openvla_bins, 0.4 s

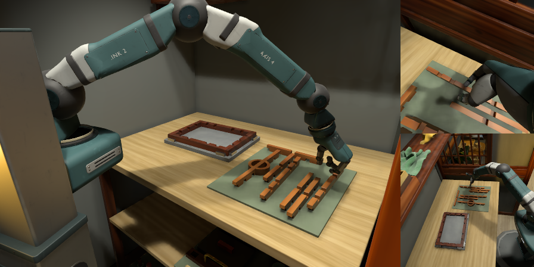R 374 95 755, 2 62 79, 69 56 -45, 13, tips 15 27 124, 15 66 126, 6 44 75. Base. Camera 452, -3 -93 -36

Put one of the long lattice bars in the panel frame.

139 135 132 128 128 128 33 128 128 128 128 128 128 128 128 128 128 128 128
